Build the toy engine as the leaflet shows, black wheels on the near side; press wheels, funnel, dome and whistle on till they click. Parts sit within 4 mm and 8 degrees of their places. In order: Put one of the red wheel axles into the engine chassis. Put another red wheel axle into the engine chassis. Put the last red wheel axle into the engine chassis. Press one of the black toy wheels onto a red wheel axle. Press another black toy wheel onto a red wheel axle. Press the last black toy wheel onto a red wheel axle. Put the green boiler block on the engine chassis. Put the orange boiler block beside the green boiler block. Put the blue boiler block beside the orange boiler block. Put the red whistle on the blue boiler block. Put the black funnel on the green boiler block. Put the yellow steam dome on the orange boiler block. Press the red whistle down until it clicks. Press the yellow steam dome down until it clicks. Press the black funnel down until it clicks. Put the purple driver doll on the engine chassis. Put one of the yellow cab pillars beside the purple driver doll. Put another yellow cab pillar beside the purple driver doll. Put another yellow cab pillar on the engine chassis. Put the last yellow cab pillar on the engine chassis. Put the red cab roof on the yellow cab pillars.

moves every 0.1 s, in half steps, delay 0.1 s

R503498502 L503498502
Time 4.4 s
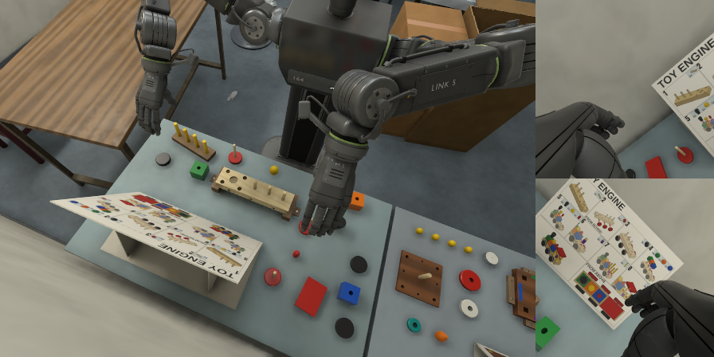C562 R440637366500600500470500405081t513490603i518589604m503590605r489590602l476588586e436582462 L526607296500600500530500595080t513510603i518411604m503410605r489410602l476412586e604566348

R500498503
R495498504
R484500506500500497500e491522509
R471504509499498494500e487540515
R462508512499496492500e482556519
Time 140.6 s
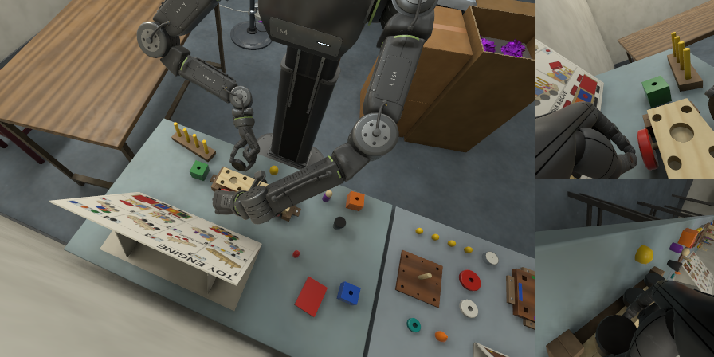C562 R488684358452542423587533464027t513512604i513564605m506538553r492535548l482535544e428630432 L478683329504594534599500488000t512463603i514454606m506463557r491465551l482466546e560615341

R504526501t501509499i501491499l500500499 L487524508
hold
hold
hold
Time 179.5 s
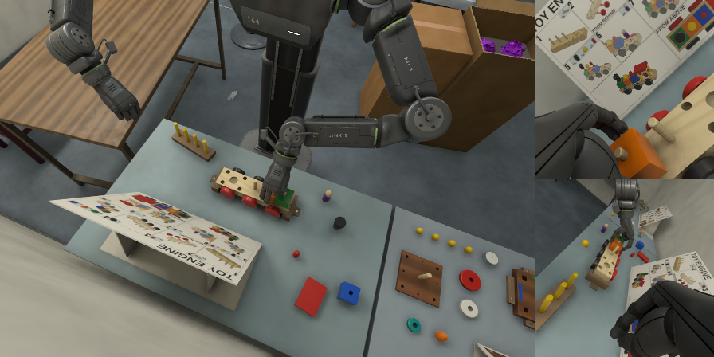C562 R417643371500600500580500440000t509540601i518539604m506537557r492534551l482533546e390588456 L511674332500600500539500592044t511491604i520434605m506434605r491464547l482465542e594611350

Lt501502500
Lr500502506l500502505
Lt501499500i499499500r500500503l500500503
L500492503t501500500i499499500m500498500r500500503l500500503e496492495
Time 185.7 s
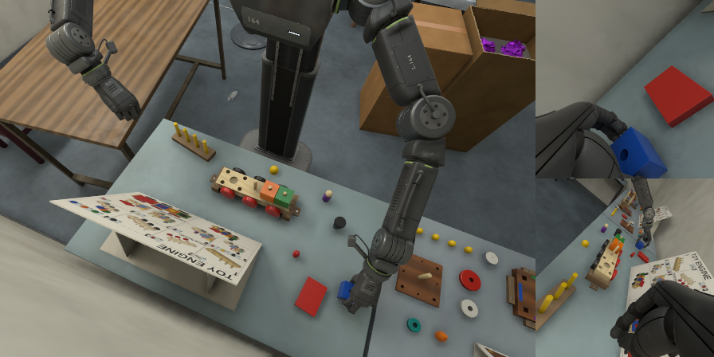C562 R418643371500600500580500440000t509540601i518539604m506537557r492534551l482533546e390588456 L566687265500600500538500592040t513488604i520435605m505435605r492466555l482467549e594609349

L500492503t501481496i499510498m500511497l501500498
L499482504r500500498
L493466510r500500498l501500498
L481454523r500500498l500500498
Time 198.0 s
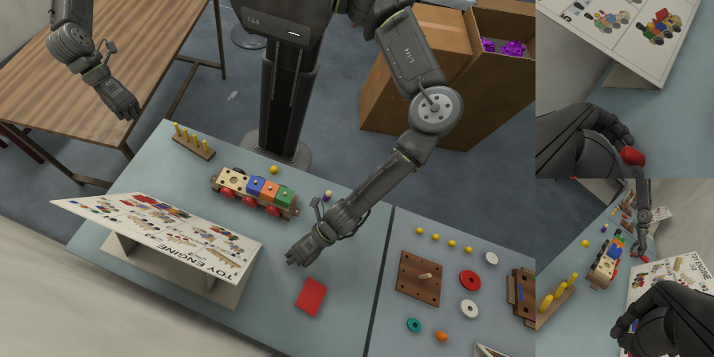C562 R418643371500600500580500440000t509540601i518539604m506537557r492534551l482533546e390588456 L531689291500600500579500561020t513477604i520444605m505445605r492466555l482467550e591598345

Lt500496500i500504500m500505500
Lt500496500i500504500m500505500
Lt500496500m500505500
Lt500501500i500504500m500500499
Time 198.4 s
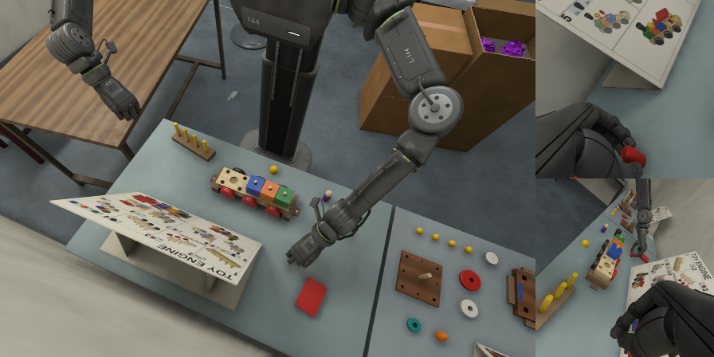C562 R418643371500600500580500440000t509540601i518539604m506537557r492534551l482533546e390588456 L531689291500600500579500561013t513474605i520448605m505449606r492466555l482467550e591598345

Lt500497499i500501500m500502499
Lt500492497i500502499m500504498r500500499l500500499
Lt501487496i499502499m500505498r500500497l501500498
Lt501491497
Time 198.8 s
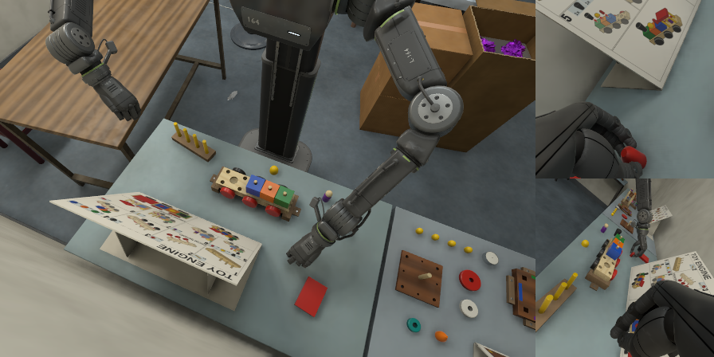C562 R418643371500600500580500440000t509540601i518539604m506537557r492534551l482533546e390588456 L531689291500600500579500561011t513473604i520448605m505450605r492466554l482467549e591598345

Lt500492498i499503499l501500498
L500492503i500504499r500500498l500500498
L500482503r500500498
L499464509500502500500
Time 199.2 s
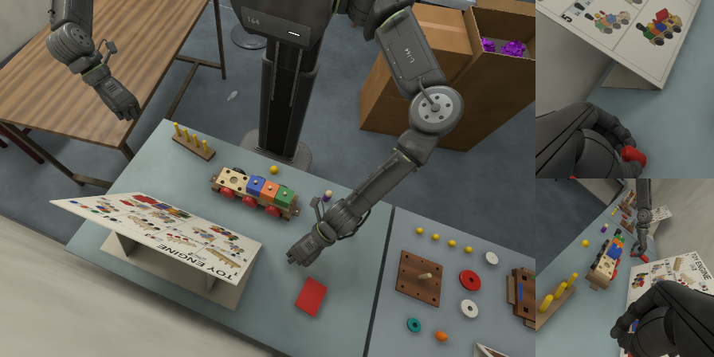C562 R418643371500600500580500440000t509540601i518539604m506537557r492534551l482533546e390588456 L531688291500600500579500561011t513473604i520448605m505450605r492466552l482467547e592597345

L490450517500504500500t500491498r500500498l501500498
L478438538500508500500r500500498e522464503
L463434559500510500500t500490497m500505498r500500498e525466506
L449434579500512500500i499504499r500499498l500500498
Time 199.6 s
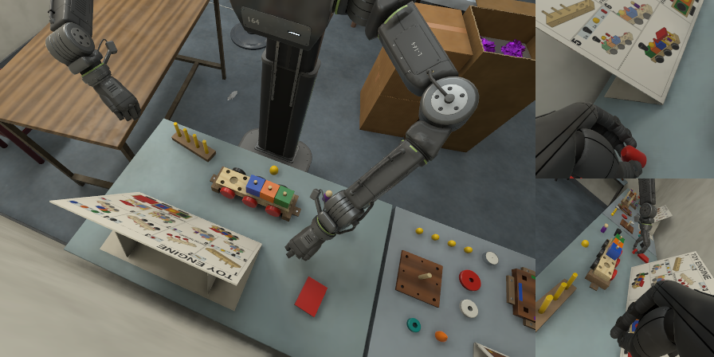C562 R418643371500600500580500440000t509540601i518539604m506537557r492534551l482533546e390587456 L528678296500600500581500558011t513473604i520448605m505450605r492467550l483467545e596591345

L440438592502514501500t500489496i499505498m500506497
L437440600502514501500l500499499
L434444603502514501500r500499499
L434446603500514500500m499506498
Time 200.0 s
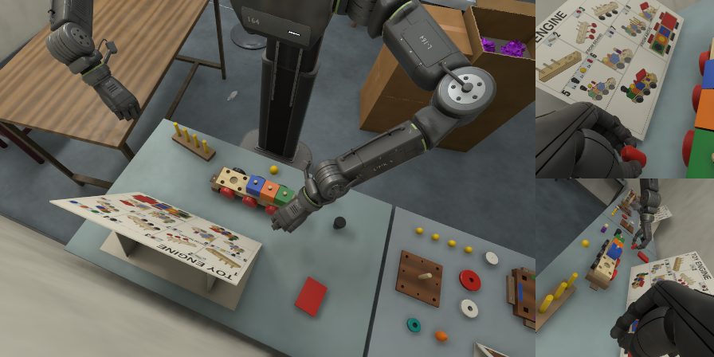C562 R418643371500600500580500440000t509540601i518539604m506537557r492534551l482533546e390588456 L518669310500600500585500552011t513473604i520449605m506450605r492466548l482466544e599589346

L435448601500514500500
L440454595502512501500e476492488
L445462584502512501500t501489497r499499499l500499499
L454478572503512500500
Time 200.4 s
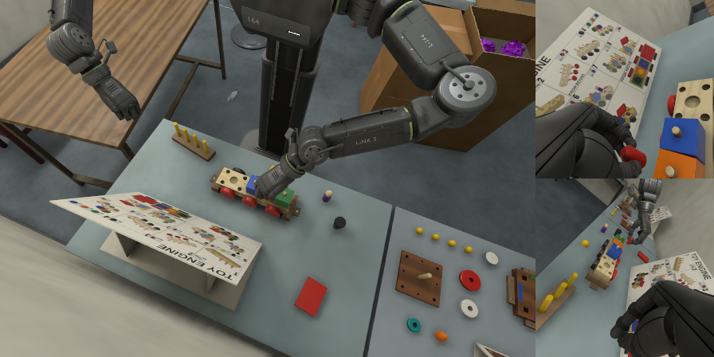C562 R417643371500600500580500440000t509540601i518539604m506537557r492534551l482533546e390588456 L507660328500600499589500546010t513473604i520449605m505450605r492465548l482466544e598588346

L463496559500512500500
L477514540500510500500
L489526522
L497522510502502501500
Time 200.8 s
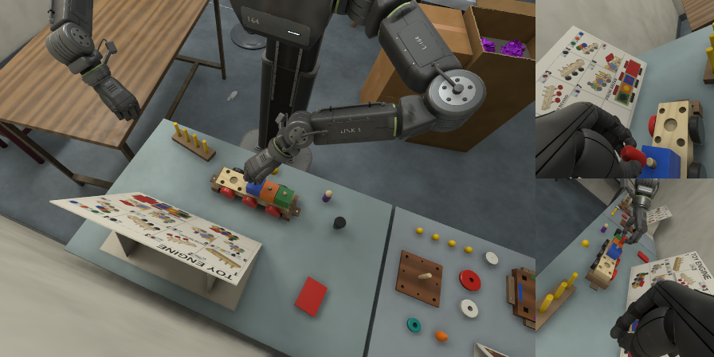C562 R417643371500600500580500440000t509540601i518539604m506537557r492534551l482533546e390588456 L501660337500600499592500539010t513473604i520449605m505450605r491464547l482465543e593589344

hold
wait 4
L503498500
hold
L503500500
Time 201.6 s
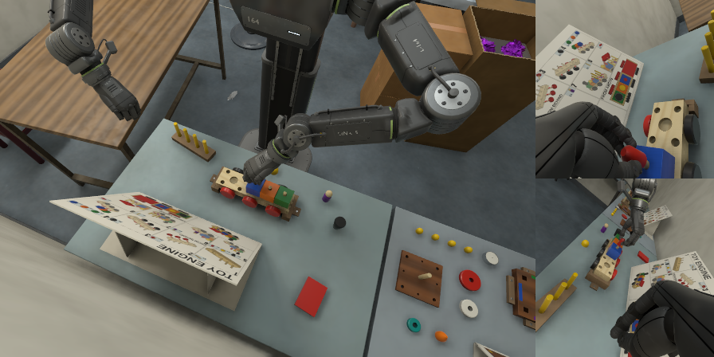C562 R417643371500600500580500440000t509540601i518539604m506537557r492534551l482533546e390588456 L500662338500600500592500539010t513473604i520449605m505450605r491464547l482465543e592591344

hold
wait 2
L502500501498500499500
L502504501496500499500
L502506501
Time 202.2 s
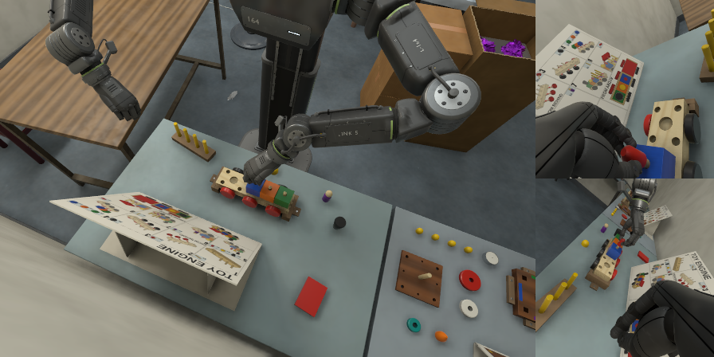C562 R417643371500600500580500440000t509540601i518539604m506537557r492534551l482533546e390588456 L500662337500600499592500539010t513473604i520449605m505450605r491464547l482465543e592591344

L502506501
L502506501
L502506501
L502506501
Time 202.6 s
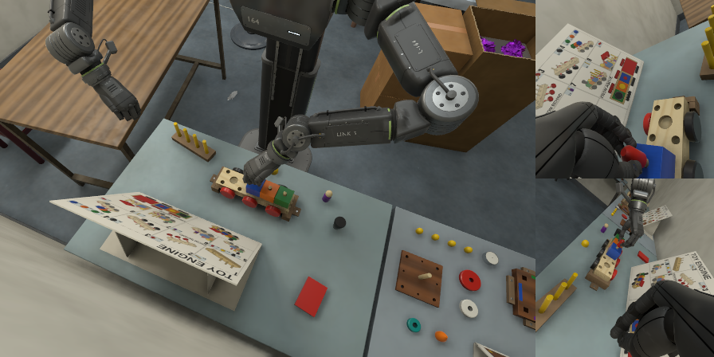C562 R417643371500600500580500440000t509540601i518539604m506537557r492534551l482533546e390588456 L500664337500600498592500539010t513473604i520449605m505450605r491464547l482465543e592592344

L502508501
L502508501
L502508501
hold
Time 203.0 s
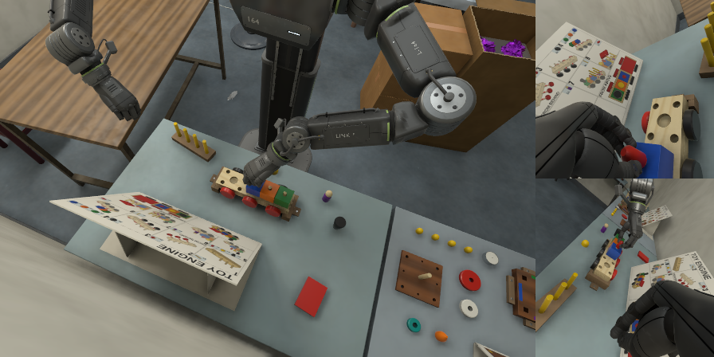C562 R417643371500600500580500440000t509540601i518539604m506537557r492534551l482533546e390588456 L500665337500600498592500539010t513473604i520449605m505450605r491464547l482465543e592593344

hold
hold
Lt500492498i499504499m500504498
Lt500497499i500501499m500501499
Lt500501500i500499500m500499500
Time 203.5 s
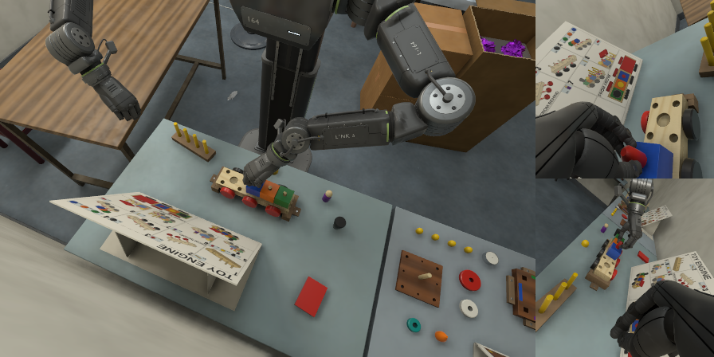C562 R417643371500600500580500440000t509540601i518539604m506537557r492534551l482533546e390588456 L500665337500600498592500539011t513473604i520448605m505450605r491464547l482465543e592593344

Lt500501500i500499500m500499500
Lt500502500i500498500m500498500
Lt500502500i500497500m500497500
Lt500505500i500495500m500493500r500501501l500501501
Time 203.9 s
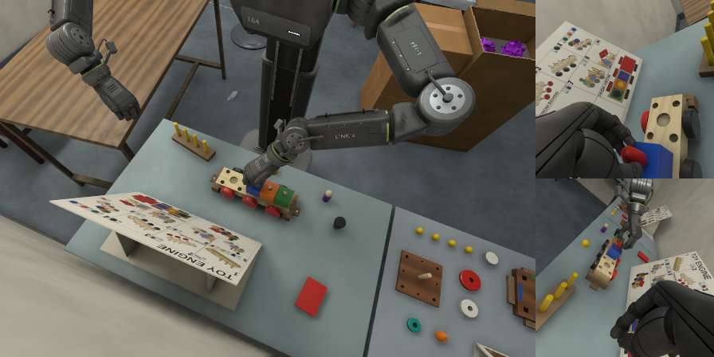C562 R417643371500600500580500440000t509540601i518539604m506537557r492534551l482533546e390588456 L500665337500600498592500539016t513475604i520446605m505447605r491464547l482465543e592593344

Lt500504500r500502503
Lm500496500r500501505l500502504
hold
L503496502t500502500i500499501m500499500r500500502l501502503
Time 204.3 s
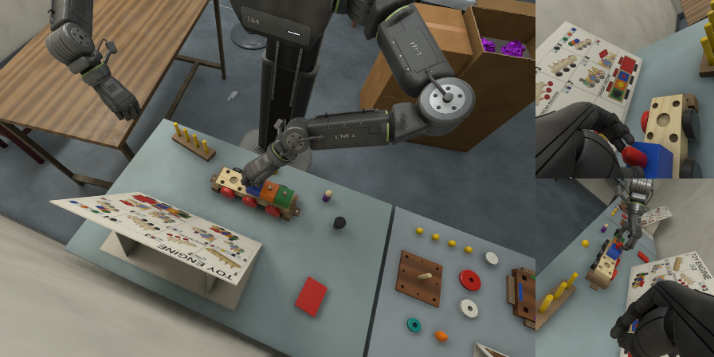C562 R417643371500600500580500440000t509540601i518539604m506537557r492534551l482533546e390588456 L500665337500600498592500539024t513479604i520442605m505442605r491466551l482467545e592593344

L503486502r500500502l501500504
L502474501i500499500
L502466501r500500502
L502466497t500502500i500498500m500498500r500500502
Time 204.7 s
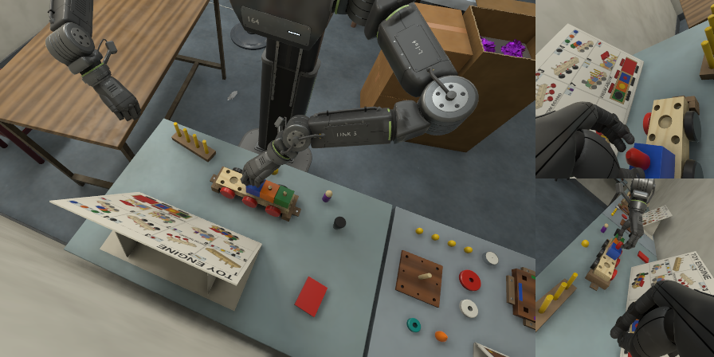C562 R417643371500600500580500440000t509540601i518539604m506537557r492534551l482533546e390588456 L500662337500600498592501539027t513481604i520441605m505441605r491466553l482467550e592591344

L508476479500506500500t500508500i500492500m500492500
L515490454500510500500t500509500i500491500m500491500e504468498
L534504431501516498500
L553510418501520498500
